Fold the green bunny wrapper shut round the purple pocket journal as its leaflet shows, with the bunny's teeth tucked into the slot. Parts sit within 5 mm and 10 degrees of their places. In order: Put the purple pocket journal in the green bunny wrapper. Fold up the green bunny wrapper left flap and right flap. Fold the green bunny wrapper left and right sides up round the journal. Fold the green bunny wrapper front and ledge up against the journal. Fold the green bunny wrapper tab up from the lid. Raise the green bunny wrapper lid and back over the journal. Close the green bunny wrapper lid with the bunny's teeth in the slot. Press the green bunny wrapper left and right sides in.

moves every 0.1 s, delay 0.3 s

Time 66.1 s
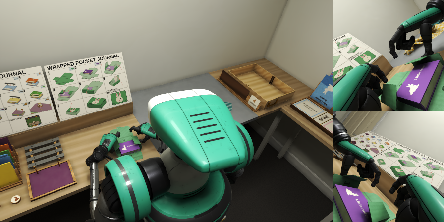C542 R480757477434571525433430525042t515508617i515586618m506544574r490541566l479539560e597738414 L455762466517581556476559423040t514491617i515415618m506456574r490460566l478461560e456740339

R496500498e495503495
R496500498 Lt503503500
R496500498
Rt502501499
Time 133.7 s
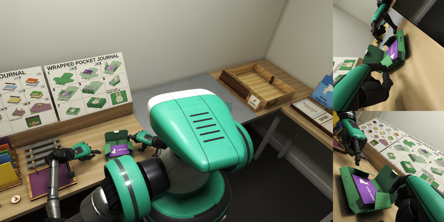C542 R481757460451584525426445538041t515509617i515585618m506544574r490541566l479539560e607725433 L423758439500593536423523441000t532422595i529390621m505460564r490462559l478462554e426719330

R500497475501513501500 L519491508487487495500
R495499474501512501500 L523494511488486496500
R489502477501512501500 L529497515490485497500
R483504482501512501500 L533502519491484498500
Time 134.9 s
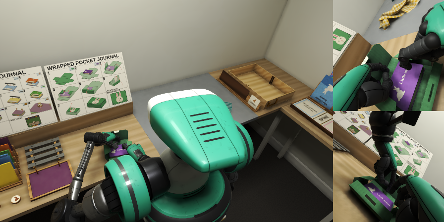C542 R471760446463581545449442563041t515508617i515585618m506544574r490541566l479539560e587742403 L450763455502600503464503407000t532422595i529390621m505460564r490462559l478462554e431725349

R500500500
hold
L500500500
hold
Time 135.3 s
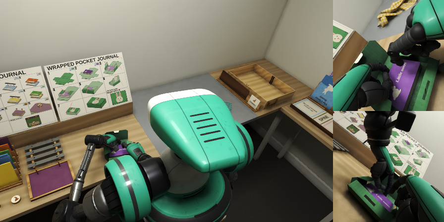C542 R471760447463581545449442563041t515508617i515585618m506544574r490541566l479539560e587742403 L450765454502600503464503407000t532422595i529390621m505460564r490462559l478462554e432726348

L500500499
L501500497
L501500496
L501499496
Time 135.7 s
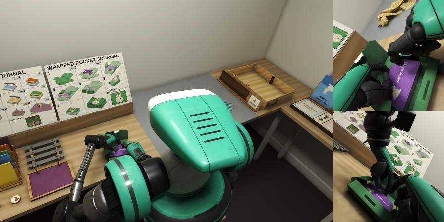C542 R471760447463581545449442563041t515508617i515585618m506544574r490541566l479539560e587742403 L450765454502600503464503407000t532422595i529390621m505460564r490462559l478462554e432726348

hold
hold
hold
L500500499i499500501
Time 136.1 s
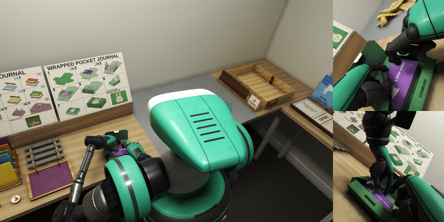C542 R471760447463581545449442563041t515508617i515585618m506544574r490541566l479539560e587742403 L451764453502600503464504407000t532422595i529390621m505460564r490462559l478462554e431726347

L499500497
Li499501501
L500500499i500501500
Li501500500
Li501500500
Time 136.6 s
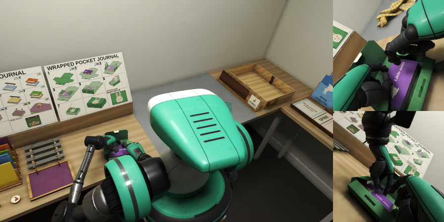C542 R471760447463581545449442563041t515508617i515585618m506544574r490541566l479539560e587742403 L451765452502600503464504407000t532422595i528389621m505460564r490462559l478462554e431725346

Li500501500
R502499500 L500498500i500502500
R512495499499497499500e515496508 L499490500501500501500i500501500
R525490500497494497500 L497481499502501501500
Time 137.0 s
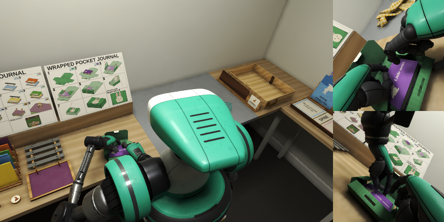C542 R471760447463581545449442563041t515508617i515585618m506544574r490541566l479539560e587742403 L451765452502600503464504407000t532422595i529389621m505460564r490462559l478462554e431725346

R536487511494491494500 L497475491504504502500
R539488524491489492500e542477542 L496476482506506505500
R531490534490489490500 L495485477506507507500
R520493540489490488500 L495494476506508507500
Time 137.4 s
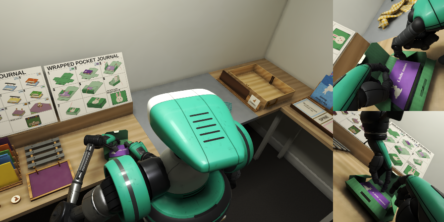C542 R479757448463584540443446562041t515508617i515585618m506544574r490541566l479539560e598739410 L450759452500600505462505407000t532422595i529390621m505460564r490462559l478462554e429723344

R508496541488492486500 L497499477506509507500
R498498540487495485500 L498500480506510507500
R491500538487497486500 L500500484506510507500
R487500536488498486500 L500500487506510507500
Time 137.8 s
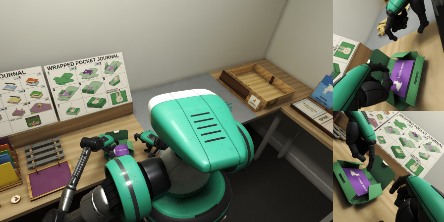C542 R490753464473594523427465559041t515508617i515585618m506544574r490541566l479539560e604728432 L448753442491598515452509413000t532422595i529390621m505460564r490462559l478462554e425718331

R485499535488499486500 L501500488506510507500
R483499533488501486500 L501499490506510507500
R480499531489504486500 L501500491506510506500
R477498529489506487500 L501502491506510506500
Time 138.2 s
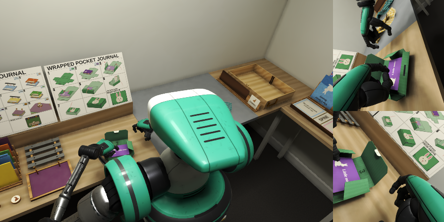C542 R486753480495600504420493559041t515508617i515585618m506544574r490541566l479539560e587723446 L448753436483595526438510422000t532422595i529390621m505460564r490462559l478462554e422712323

R471497525491510489500 L501503490506511506500
R466497519494514492500 L501504490506511505500
R461496509497517496500 L501507490507510505500
R458497500499518498500 L502510491507510505500
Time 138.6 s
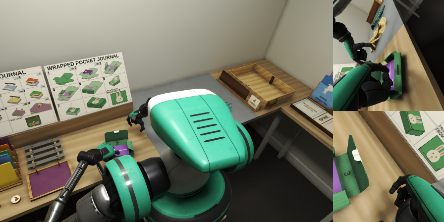C542 R477753492514598486425520564041t515508617i515585618m506544574r490541566l479539560e563714453 L449753432478590538426510434000t532422595i529390621m505460564r490462559l478462554e420705318

R459501490496515496500e451476491 L502514492507511504500
R463505481492511494500e452468490 L500518495507511504500
R478508477490506493500e464472490 L498519501505508503500
R493509476489503493500e478481491 L497515507503504502500
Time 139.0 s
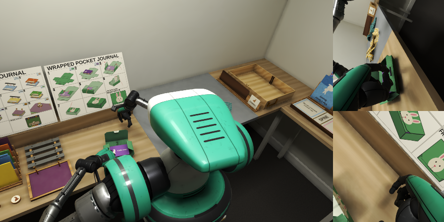C542 R460751493517595476444530577041t515508617i515585618m506544574r490541566l479539560e540704450 L449757428478584550415509447000t532422595i529390621m505460564r490462559l478462554e418699314

R502511476489502494500e488491495 L499508508
R505512477490501494500e494496498 L500502506
R505511480491500495500e494496497 L499500504
R503508484491500496500e492494495 L499499503
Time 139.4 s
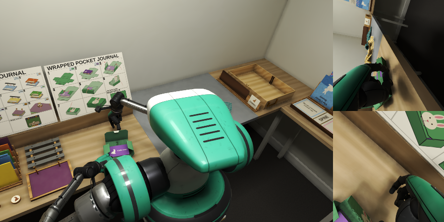C542 R453754482525588459455548575041t515508617i515585618m506544574r490541566l479539560e528695446 L448764430480579557410509456000t532422595i529390621m505460564r490462559l478462554e420702315

R502505487493500497500e493495495 L499499502
R503506488495500497500e496499497 L500500502
R503504490497500498500e500501500 L500499503
R502502492498500499500e503503502 L500499503
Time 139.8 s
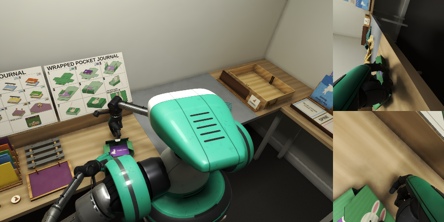C542 R455758473531580448459561568041t515509617i515585618m506544574r490541566l479539560e525693444 L448764432480579557410509456000t532422595i529390621m505460564r490462559l478462554e420704316

R502500492e507504504 L499499503
R502500491e511505507 L499499503
R502498492503500501500t500499500e516506511 L499499503
R503497492505500502500e521508513 L499500503
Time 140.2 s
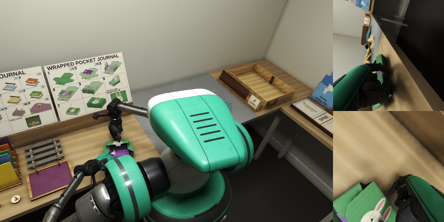C542 R456760469533576445461564566041t515509617i515585618m506544574r490541566l479539560e527694445 L448764433480579557410509456000t532422595i529390621m505460564r490462559l478462554e420705317

R503496493506500504500e522506513 L499499504
R503498493507500504500e521504512 L500500504
R503499493507500504500 L500500504
R502499494506500504500 L499500503i499500500
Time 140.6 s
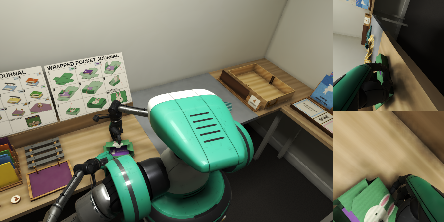C542 R457759466531580449459560569042t515508617i515585618m506544574r490541566l479539560e535697451 L447764434480579557410509456000t532422595i529390621m505460564r490462559l478462554e420706318

R502499496504500503500 L499499503
R501500497502500501500 L499500503500500500500
Ri499499500
R500500499
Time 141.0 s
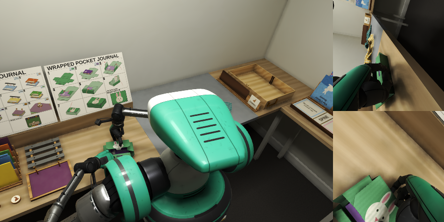C542 R458758464526587457456550575042t515508617i515586618m506544574r490541566l479539560e541699454 L447764436480579557410509457000t532422595i530390621m505460564r490462559l478462554e421707319

hold
Rt500501500i500499500
R500500499501500501500 L500500501i498501500
R501500497503501502500 L499500502500501500500
R501500494504502502500i501498500 L499499503500502500500i498501501
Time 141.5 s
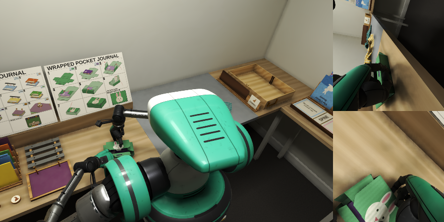C542 R458759463525587458456549575042t515508617i514586618m506544574r490541566l479539560e541699454 L447764436480579557410509457000t532422595i529390621m505460564r490462559l478462554e421708320

R501501493505502502500 L499499504500502500500
R502501493505502503500 L499500504500502500500
R501501495
Li499500500
